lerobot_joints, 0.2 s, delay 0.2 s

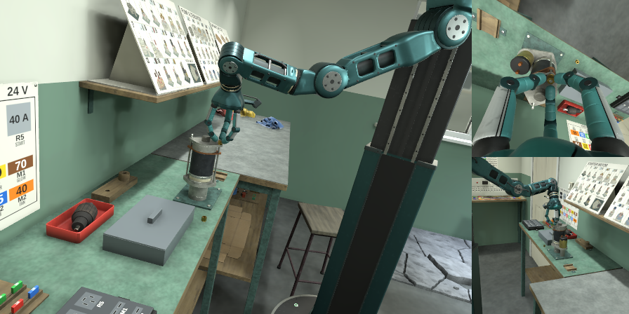R joints 49 51 49 -40 -108 -80, 383 -449 219, 2 -3 -100, 93 38 1, 16, tips 0 -17 151, 14 8 151, -14 8 152. Torso joints 812. Base. Camera 1142 63 462, -82 -48 -31, -55 82 18
{"j1.pos": 48.9, "j2.pos": 51.2, "j3.pos": 48.7, "j4.pos": -39.8, "j5.pos": -108.1, "j6.pos": -80.3, "grip.pos": 11, "thumb_x.pos": 0.0, "thumb_y.pos": -17.3, "thumb_z.pos": 151.4, "index_x.pos": 14.1, "index_y.pos": 8.1, "index_z.pos": 151.2, "middle_x.pos": -13.6, "middle_y.pos": 7.9, "middle_z.pos": 151.8, "t1.pos": 812.3, "forward.pos": 0.0, "left.pos": 0.0, "turn_left.pos": 0.0}

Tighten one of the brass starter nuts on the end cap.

{"j1.pos": 49.6, "j2.pos": 37.9, "j3.pos": 74.8, "j4.pos": -32.9, "j5.pos": -87.1, "j6.pos": -128.4, "grip.pos": 16, "thumb_x.pos": 0.0, "thumb_y.pos": -19.7, "thumb_z.pos": 152.4, "index_x.pos": 16.9, "index_y.pos": 9.6, "index_z.pos": 152.2, "middle_x.pos": -17.6, "middle_y.pos": 10.4, "middle_z.pos": 151.9, "t1.pos": 812.3, "forward.pos": 0.0, "left.pos": 0.0, "turn_left.pos": 0.0}
